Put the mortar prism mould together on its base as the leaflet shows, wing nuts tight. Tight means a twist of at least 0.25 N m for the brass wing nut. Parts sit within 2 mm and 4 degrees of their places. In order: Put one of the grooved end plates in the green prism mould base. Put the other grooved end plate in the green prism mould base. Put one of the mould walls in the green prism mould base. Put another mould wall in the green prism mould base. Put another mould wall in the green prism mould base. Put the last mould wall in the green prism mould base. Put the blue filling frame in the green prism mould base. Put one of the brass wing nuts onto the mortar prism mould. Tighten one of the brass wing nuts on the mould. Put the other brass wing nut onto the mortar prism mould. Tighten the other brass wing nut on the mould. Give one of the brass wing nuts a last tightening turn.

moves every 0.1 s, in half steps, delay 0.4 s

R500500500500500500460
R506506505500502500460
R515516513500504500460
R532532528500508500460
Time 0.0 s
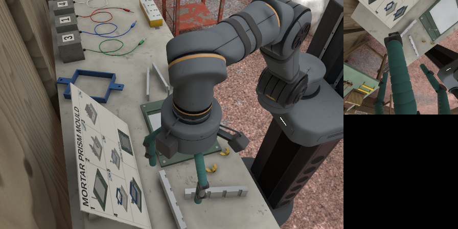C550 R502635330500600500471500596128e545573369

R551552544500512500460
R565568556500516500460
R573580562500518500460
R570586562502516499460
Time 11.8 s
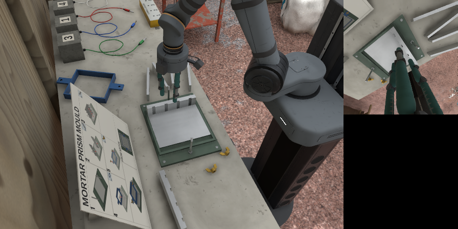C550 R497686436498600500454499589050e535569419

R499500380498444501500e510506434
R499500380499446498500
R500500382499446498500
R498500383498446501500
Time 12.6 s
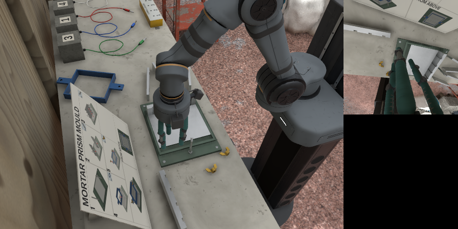C550 R496686383500600501403500524050e538571390

R498540431498468501500
R498556461498482501500
R498552484497492500500
R498536497
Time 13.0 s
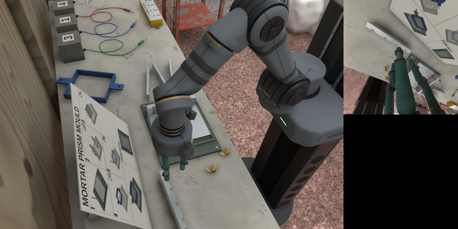C550 R496687355500600501402501480050e536576374

R498518504
R500506503
hold
hold
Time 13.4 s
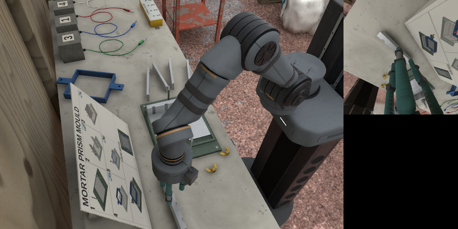C550 R495696347500600501406501467050e532581368

R498514501
R498530501
R499544498
R499550498
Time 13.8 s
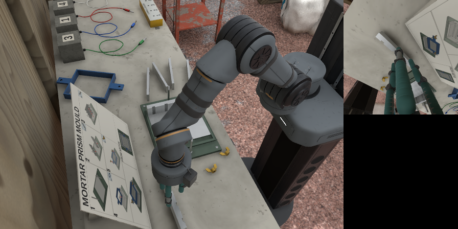C550 R495699347500600500405500467050e531582368

R500546500
R500534500500500503500
R500518500
hold
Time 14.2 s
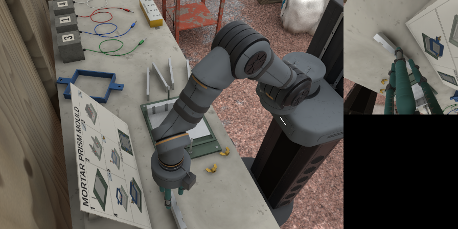C550 R495705347501600500405500468050e528586366

hold
R500500500500500500467
hold
hold
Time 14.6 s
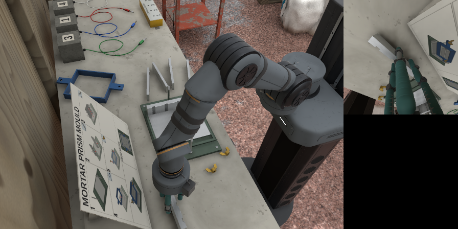C550 R495712347500600500405500468050e525590364

hold
hold
hold
hold
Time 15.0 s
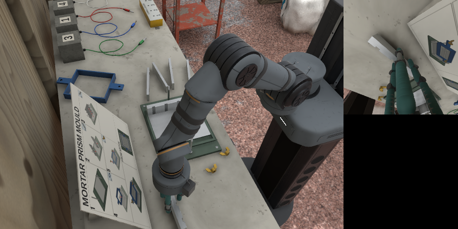C550 R495712347499600500405499468041e525590364

hold
R500500500500500500500
hold
hold
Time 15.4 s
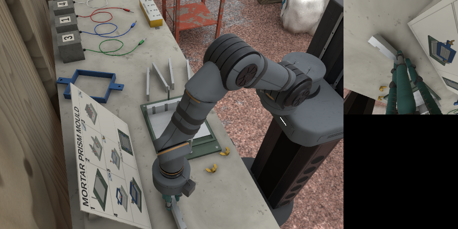C550 R495712347500600500405500468028e525590364

R500486500
R500468500
R500434500
R501406502500498500500
R503380508500494500500
R505380519500484500500
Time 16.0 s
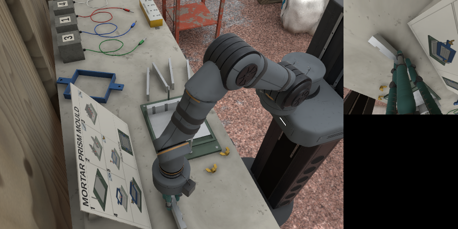C550 R495711347500600500405500468028e525590364

R515410552500460500500e546450550
R524444585500436500500
R531470600500424500500
R529486604502420499500
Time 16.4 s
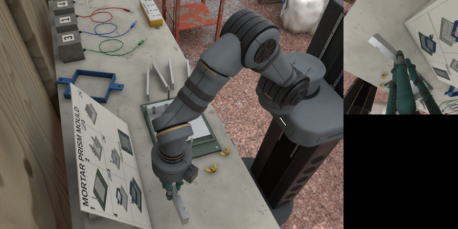C550 R495688349500600500408500462028e535577372

R531494602502420499500
R529494597502422499500
R524494575502442499500
R516494551502462499500
